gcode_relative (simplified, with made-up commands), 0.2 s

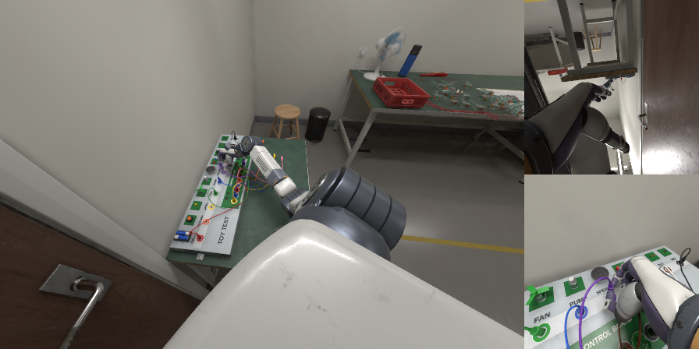R 598 -436 813, 17 49 -86, 96 -29 3, 1, tips 18 34 106, 18 56 109, 7 45 63, -10 43 57, -22 42 51. L 92 278 735, 68 -20 70, -24 85 47, 96, tips 15 12 123, 21 -106 124, 4 -106 125, -13 -107 122, -28 -104 102. Base. Head -55 48. Camera 95 -64 1429, 38 -54 -75, -82 -57 0

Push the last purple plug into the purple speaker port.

T1 G91 G1 X-0.8 Y-0.6 Z-6.1 A0.0 B0.0 C-0.5 S0.0
T1 M100 (thumb) 0.3 3.8 -1.9
T1 M100 (index) 1.0 -4.0 -2.0
T1 M100 (little) 0.7 -1.0 1.0
